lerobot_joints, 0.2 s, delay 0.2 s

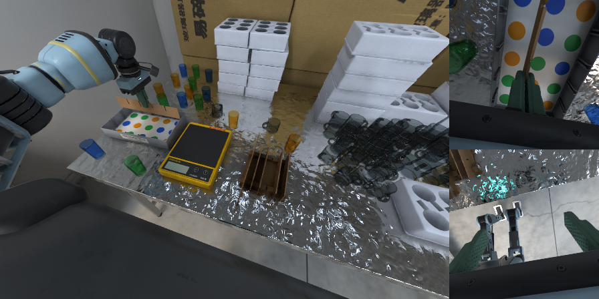R joints 155 61 -81 128 -52 108 -105, 327 -257 323, 0 0 -100, 0 -100 0, 110. L joints 116 52 -79 60 83 -95 -81, 609 489 108, -1 1 -100, -100 -4 1, 2. Torso joints 339. Base. Head 18 52. Camera 208 23 473, 59 19 -79, 30 -95 0
{"right_j1.pos": 155.2, "right_j2.pos": 60.8, "right_j3.pos": -81.0, "right_j4.pos": 128.2, "right_j5.pos": -52.0, "right_j6.pos": 108.0, "right_j7.pos": -104.9, "right_grip.pos": 100, "left_j1.pos": 116.4, "left_j2.pos": 52.0, "left_j3.pos": -78.7, "left_j4.pos": 59.7, "left_j5.pos": 83.2, "left_j6.pos": -95.0, "left_j7.pos": -80.7, "left_grip.pos": 2, "t1.pos": 339.4, "forward.pos": 0.0, "left.pos": 0.0, "turn_left.pos": 0.0, "pan.pos": 17.7, "tilt.pos": 51.8}

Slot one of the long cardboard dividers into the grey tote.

{"right_j1.pos": 155.1, "right_j2.pos": 60.8, "right_j3.pos": -81.0, "right_j4.pos": 128.2, "right_j5.pos": -52.0, "right_j6.pos": 108.0, "right_j7.pos": -105.0, "right_grip.pos": 100, "left_j1.pos": 115.5, "left_j2.pos": 53.5, "left_j3.pos": -78.3, "left_j4.pos": 60.2, "left_j5.pos": 83.5, "left_j6.pos": -94.3, "left_j7.pos": -80.7, "left_grip.pos": 0, "t1.pos": 339.4, "forward.pos": 0.0, "left.pos": 0.2, "turn_left.pos": 0.0, "pan.pos": 17.7, "tilt.pos": 51.8}
